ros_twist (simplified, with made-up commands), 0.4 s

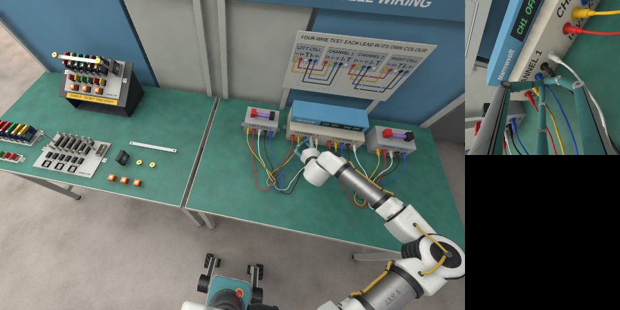R 820 -245 51, 84 0 -55, -55 0 -84, 0, tips 0 -2 197, 8 4 199, -8 3 199. Base. Camera 230 5 890, 47 10 -88, 20 -98 -1

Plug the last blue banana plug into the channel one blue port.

twist: {linear: {x: -0.003, y: 0.000, z: 0.001}, angular: {x: 0.00, y: 0.00, z: 0.00}}
gripper: {position: 0.000}
thumb: {thumb_x: 0.000, thumb_y: 0.000, thumb_z: 0.000}
index: {index_x: -0.002, index_y: -0.003, index_z: 0.000}
middle: {middle_x: -0.002, middle_y: 0.001, middle_z: 0.000}
cmd_vel: {linear: {x: 0.000, y: 0.000}, angular: {z: 0.000}}
